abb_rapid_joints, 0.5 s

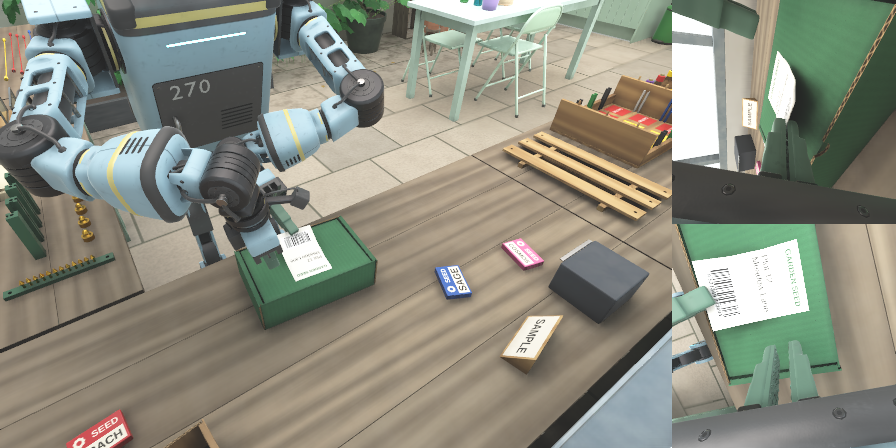R joints 101 21 -80 73 90 -87 -33, 564 -82 126, -10 21 -97, 99 -10 -12, 12. L joints 94 5 -110 107 8 -108 19, 490 -2 99, 90 15 -41, -42 4 -91, 0. Torso joints 446. Base. Camera 1039 -241 634, -64 40 -66, 54 84 0
T_ROB_R: MoveAbsJ [100.5,21.0,-80.0,72.7,90.1,-86.6,-33.2], vmax, fine, tool0;
T_ROB_R: g_MoveTo 11.5;
T_ROB_L: MoveAbsJ [94.4,5.4,-109.6,107.1,8.0,-108.0,18.6], vmax, fine, tool0;
T_ROB_L: g_MoveTo 0.0;
Set_torso [445.6];
Set_base [0.0,0.0,0.0];

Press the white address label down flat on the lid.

T_ROB_R: MoveAbsJ [100.5,19.4,-80.1,71.5,89.8,-86.5,-32.9], vmax, fine, tool0;
T_ROB_L: MoveAbsJ [93.9,5.8,-108.5,106.6,10.3,-106.5,17.3], vmax, fine, tool0;
Set_base [0.1,0.1,0.0];
